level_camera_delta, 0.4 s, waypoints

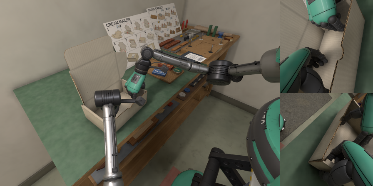R -10 459 495, 9 97 21, -61 21 -76, 3, tips 16 31 123, 17 52 121, 7 45 63, -10 45 57, -22 42 51. L -121 460 393, -15 99 0, 11 1 -99, 70, tips 13 -3 124, 20 -88 125, 4 -88 125, -12 -89 121, -28 -91 108. Base. Camera 477, -1 65 76, 100 1 0

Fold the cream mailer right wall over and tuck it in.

R501511504492504505497t501515496i501499500m500499500r500499499l501499501 L498521498499500499497t502496500i501500501m500500500r500500500l500499500 B500500500
